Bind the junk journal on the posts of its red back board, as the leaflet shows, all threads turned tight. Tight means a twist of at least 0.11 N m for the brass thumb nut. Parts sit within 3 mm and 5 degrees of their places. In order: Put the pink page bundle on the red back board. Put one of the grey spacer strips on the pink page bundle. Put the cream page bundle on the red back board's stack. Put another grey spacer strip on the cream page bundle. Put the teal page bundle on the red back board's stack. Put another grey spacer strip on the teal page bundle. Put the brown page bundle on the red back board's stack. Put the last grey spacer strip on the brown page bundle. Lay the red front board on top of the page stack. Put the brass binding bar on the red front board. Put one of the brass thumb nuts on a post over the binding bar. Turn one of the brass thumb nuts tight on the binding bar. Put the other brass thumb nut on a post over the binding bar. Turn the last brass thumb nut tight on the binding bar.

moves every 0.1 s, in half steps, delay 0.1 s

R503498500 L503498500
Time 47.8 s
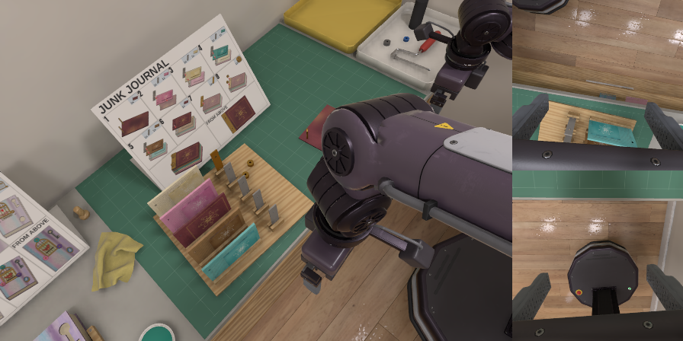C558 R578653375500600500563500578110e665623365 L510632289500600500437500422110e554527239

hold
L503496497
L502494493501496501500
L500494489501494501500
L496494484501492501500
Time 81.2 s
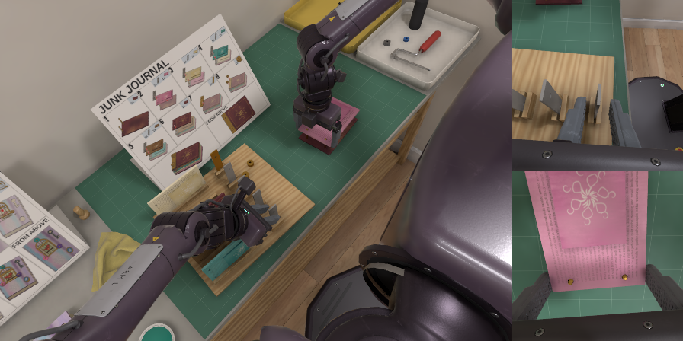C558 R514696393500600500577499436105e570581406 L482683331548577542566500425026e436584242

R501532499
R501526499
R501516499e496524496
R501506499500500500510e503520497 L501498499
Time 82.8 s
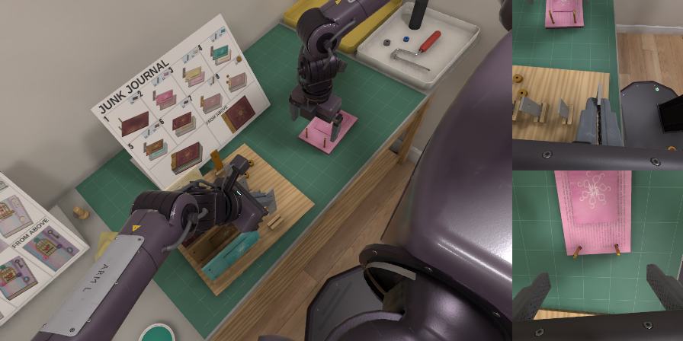C558 R510679388493600504579508439110e576575407 L482659332548577543567500426002e436573234

R442438433516490526500 L478446512490492487500
R438438432518490527500 L467472518488488481500
R438438432519490529500e449476490 L460488522485484478500
R440438431518490530500 L458492526482484475500
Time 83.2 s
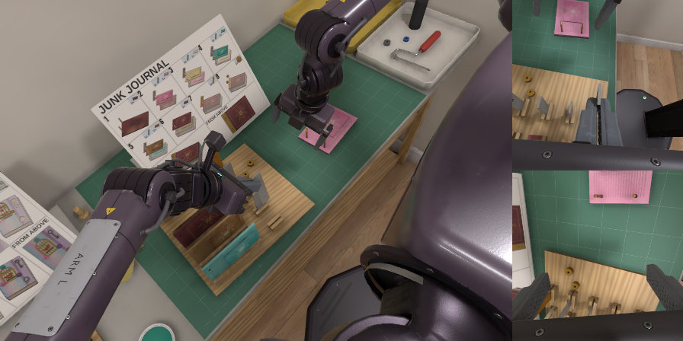C558 R496666373472595516579532447110e568571406 L475651335554574540572484432002e436571236

R441436426516490529500 L457494524482484475500
R441436426516490529500 L457496524482482475500
R441436429519490529500 L457496524484482477500
R441436429519488529500e411474455 L458496526484482477500
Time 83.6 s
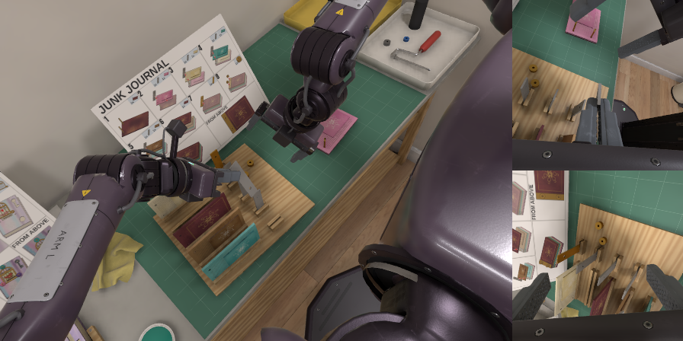C558 R483652358450583525572556459110e551567400 L465650341563568538575461446002e435573243

R441440432518490527500e411450441 L457494527482482475500
R442450439515492524500e415444431 L458492526482484475500
R440480463512494519500e443472449 L460494524484484477500
R445510489508496512500 L463494524485484481500
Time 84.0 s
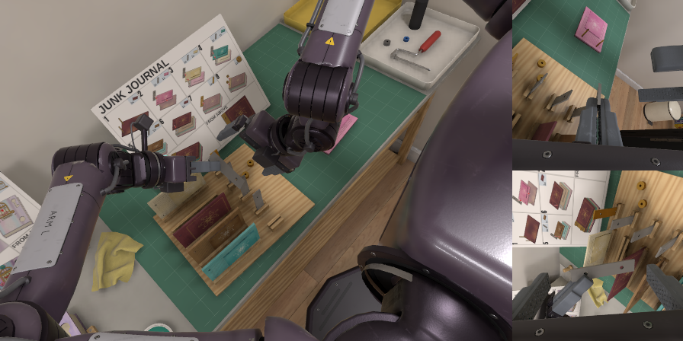C558 R468642345434569530563572471110e534558387 L455649347570560538571441462002e436575252

R460524505503498506500 L474496519488488484500
R476522512 L485496514493494490500
R490512507 L497498506496496496500
L501498499
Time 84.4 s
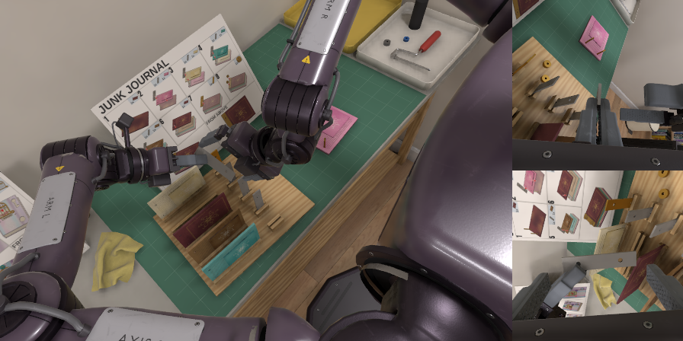C558 R461646347433567530562574473110e532560386 L450649350573557538568433470002e436577257

hold
hold
hold
R503500503
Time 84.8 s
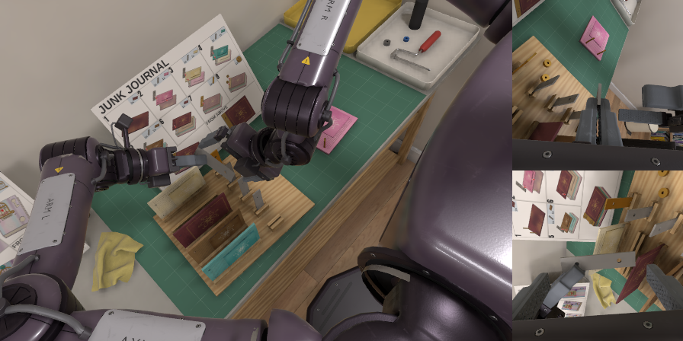C558 R461647346432567530562574473110e532561386 L450649350573557539568433471002e436577257

L506500503
L506500503
hold
hold
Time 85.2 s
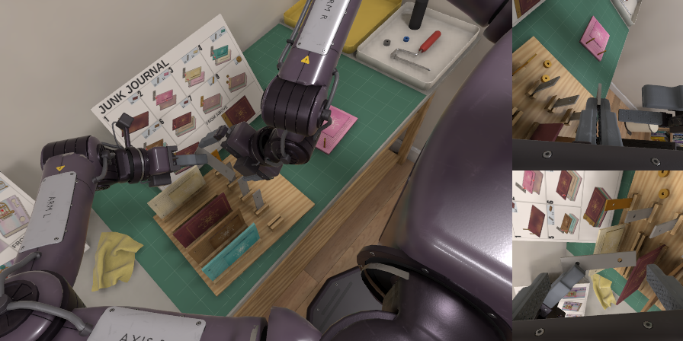C558 R461647347433567530562574473110e532561386 L450649350573557539568433471002e436577257

R499504501
R491510505
R484520509500498500500
R480526511
R481522512
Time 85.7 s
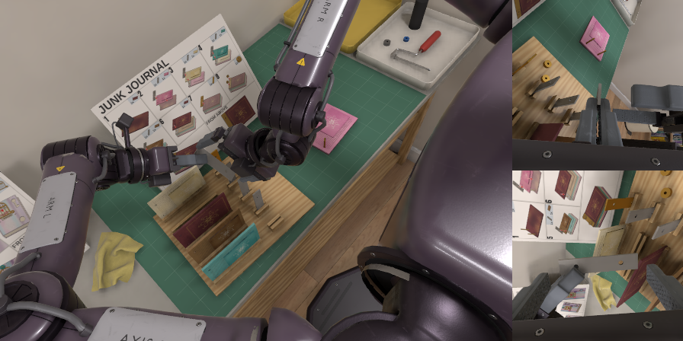C558 R458650348432568530562574473110e532563387 L450649350573557539568433471002e436577257

R484516507500500503500
R490512504
R496506501
hold
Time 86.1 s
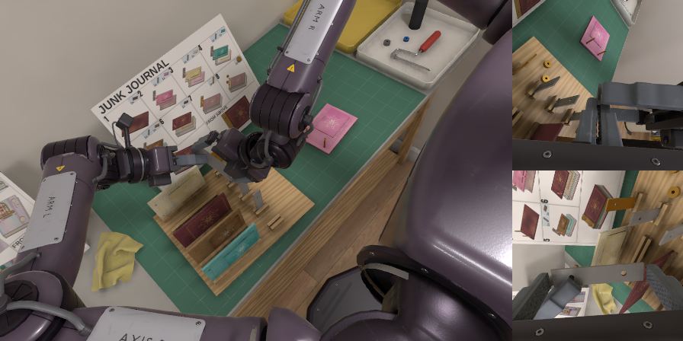C558 R454654350432567530561574473110e531564386 L450649350573557539568433471002e436577257

hold
R504498502500500500480
hold
hold
hold
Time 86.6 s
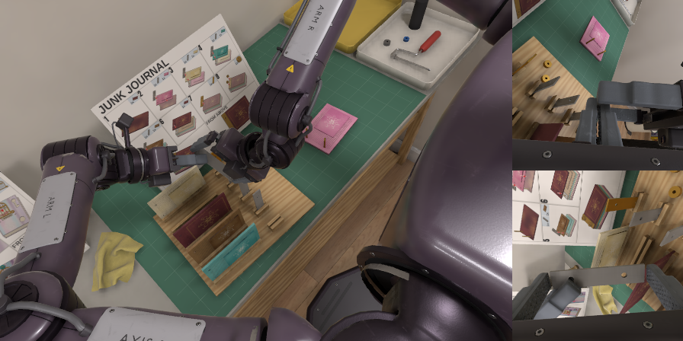C558 R454654350432567529561574473110e531564386 L450649350573557539568433471002e436577257

hold
hold
L503498500500500500524
hold
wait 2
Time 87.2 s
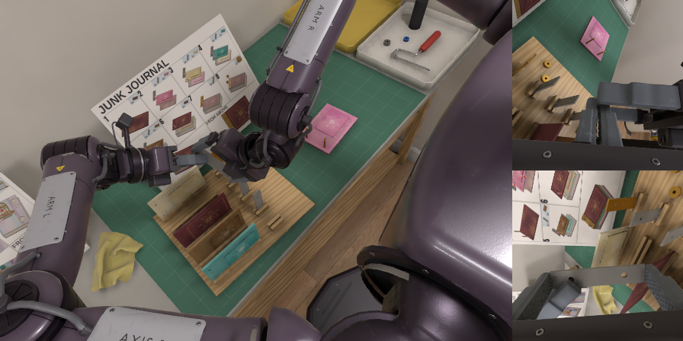C558 R454654350432567530561574473105e531564386 L450649350573557538568433471002e436577257

hold
hold
hold
L496492496
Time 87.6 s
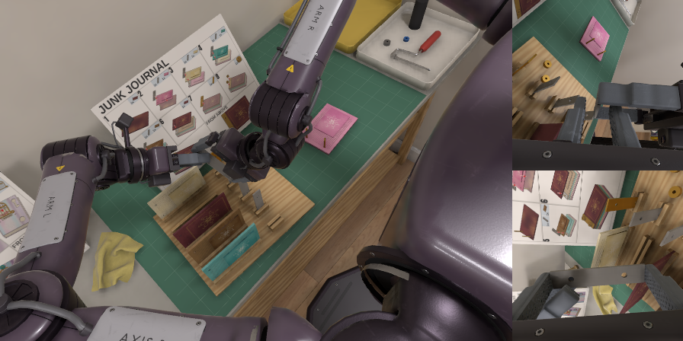C558 R454654350432567529561574474105e531564386 L450649350573557539568433471026e436577257

L486486491
R508502503499500499500 L476480489501502504500
R517506509497502494500 L472482491505506509500
R538514525493504487500 L476494501508512514500
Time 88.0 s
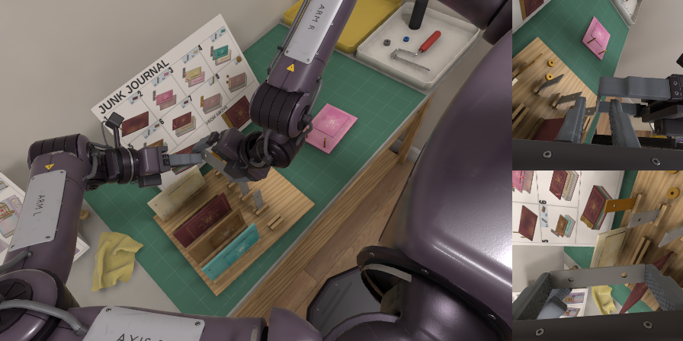C558 R456655351433569529563573472105e532564387 L445646348572558538569435468026e436573257

R558522541488506481500 L483506511511516520500
R575530556484508477500 L490514518513516526500
R583534559482510473500 L491518520515516527500
R586534559482510470500 L490518518515518527500
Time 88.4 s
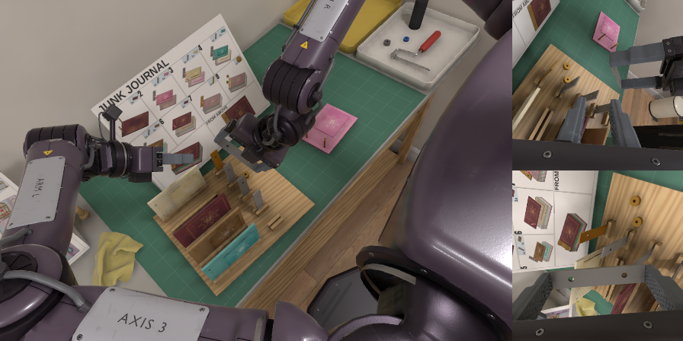C558 R468661361445580525571560463105e541563394 L441648351566566536574449456026e437571261

R583534559482510470500 L487518518513518526500
R583534559484512471500e562498527 L485518519513518526500
R585534557484512471500 L487518518516518526500
R585532557482510470500 L487518518516518526500
